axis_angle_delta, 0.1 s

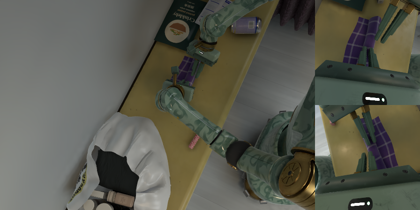R 532 -33 720, 6 61 -79, 99 -11 -1, 8. L 553 17 710, 9 -61 -79, -99 -13 -1, 8. Base. Camera 267 389 1890, 27 -20 -94, -87 -47 -15

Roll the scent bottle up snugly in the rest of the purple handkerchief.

right position: 1.4 0.0 -1.1; rotation: 0.00 0.03 -1.00 1.0; gripper: 0.9
left position: 1.0 0.0 -0.5; rotation: 0.39 0.44 0.81 1.2; gripper: 0.9
base: 0.0 0.0 0.0
